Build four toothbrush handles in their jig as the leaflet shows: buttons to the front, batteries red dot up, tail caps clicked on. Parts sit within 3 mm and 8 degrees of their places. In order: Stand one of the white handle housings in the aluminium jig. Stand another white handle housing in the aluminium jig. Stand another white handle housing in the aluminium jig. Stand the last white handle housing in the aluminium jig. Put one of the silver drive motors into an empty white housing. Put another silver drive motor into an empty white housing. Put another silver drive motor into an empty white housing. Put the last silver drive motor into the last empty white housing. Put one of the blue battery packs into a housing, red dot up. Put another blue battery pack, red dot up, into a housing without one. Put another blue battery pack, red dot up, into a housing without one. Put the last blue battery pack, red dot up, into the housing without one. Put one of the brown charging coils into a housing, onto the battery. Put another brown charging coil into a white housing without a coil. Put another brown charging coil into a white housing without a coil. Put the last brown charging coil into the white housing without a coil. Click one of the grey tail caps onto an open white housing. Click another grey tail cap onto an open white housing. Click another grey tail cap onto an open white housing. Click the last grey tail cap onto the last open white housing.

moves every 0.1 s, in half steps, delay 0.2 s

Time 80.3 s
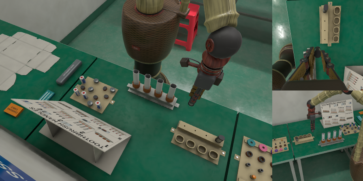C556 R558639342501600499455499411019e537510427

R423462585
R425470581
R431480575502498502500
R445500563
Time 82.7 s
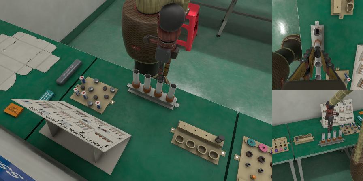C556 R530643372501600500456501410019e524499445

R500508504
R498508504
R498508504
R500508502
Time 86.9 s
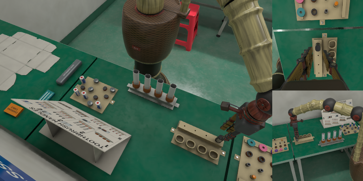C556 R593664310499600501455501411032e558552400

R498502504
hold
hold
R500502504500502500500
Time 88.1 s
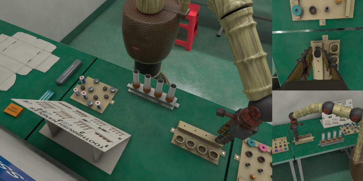C556 R594673309500600500454500411032e559558398

R500496504500500500477
hold
hold
hold
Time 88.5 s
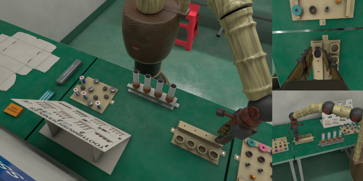C556 R594673310500600500454500411032e559558398

hold
hold
hold
hold
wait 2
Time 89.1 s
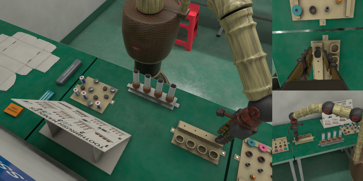C556 R594673310500600500454500411032e559558398

hold
hold
hold
hold
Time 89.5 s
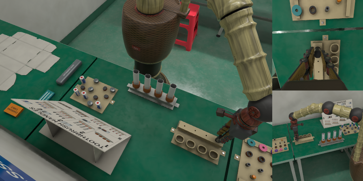C556 R594673310500600500454500411020e559558398

hold
hold
R498484504
R498472504
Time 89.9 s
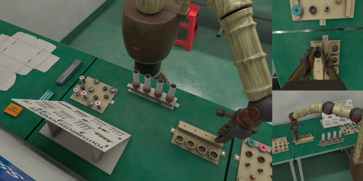C556 R594673310500600500454500411019e559558398

R498450502
R496436508
R484422520
R467418540
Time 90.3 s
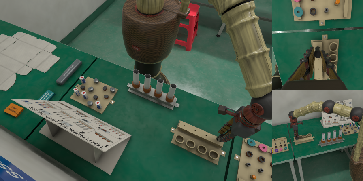C556 R594667310500600500454500411019e558555399

R451422557
R441426567
R435434575
R433440577
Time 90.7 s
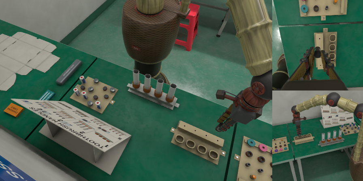C556 R587652318500600499454499411019e554538406

R431446579
R429448581
R429450583
R429452583
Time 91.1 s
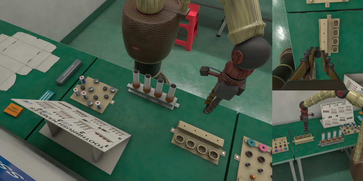C556 R573641333501600499454499411019e546519418

R429456583502498500500
R427462583
R429470579
R435482573
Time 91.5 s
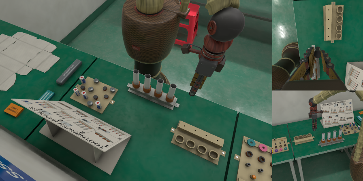C556 R558632349501600499455500411019e537505433

R449502559
R463520543
R480538526
R492546510
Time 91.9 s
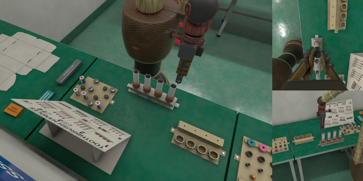C556 R546630363501600499455500411019e530498445

R496538504
R498524504
R498508504
R500500504500500500500
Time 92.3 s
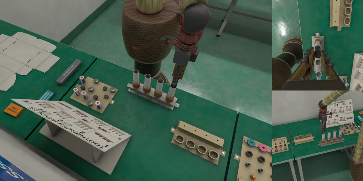C556 R545639364500600500455501411019e530500442

R500496504
hold
hold
R498500502
R498504502
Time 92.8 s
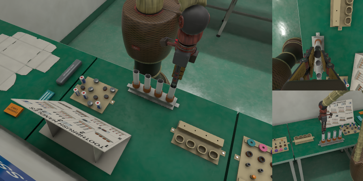C556 R545640364500600501455501411019e530501441

R498508502
R500508502
R500508502
R500508502
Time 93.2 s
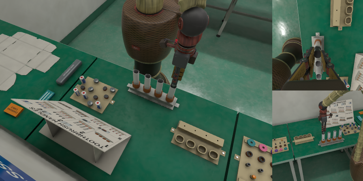C556 R544642364500600501455501411019e530501440

R500508504
R498508504
R498508504
R498508502
